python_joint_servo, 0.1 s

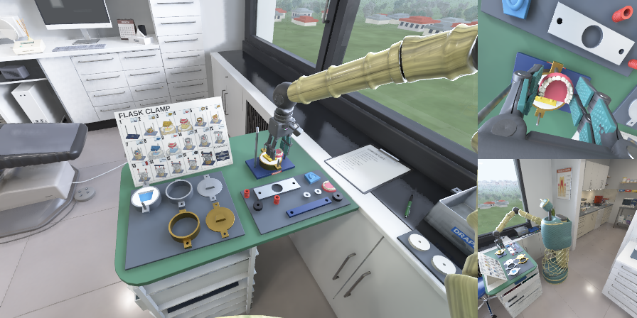R joints 125 32 38 95 -59 -60 19, 799 -224 124, -1 0 -100, -36 93 1, 53. Torso joints 543. Base. Head -5 40. Camera 135 -8 656, 76 -7 -64, -9 -100 0
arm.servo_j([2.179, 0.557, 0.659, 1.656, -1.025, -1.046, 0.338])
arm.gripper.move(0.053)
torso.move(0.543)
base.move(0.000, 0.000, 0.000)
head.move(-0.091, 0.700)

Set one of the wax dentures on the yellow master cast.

arm.servo_j([2.121, 0.511, 0.673, 1.552, -1.003, -1.045, 0.339])
arm.gripper.move(0.049)
torso.move(0.544)
head.move(-0.093, 0.700)
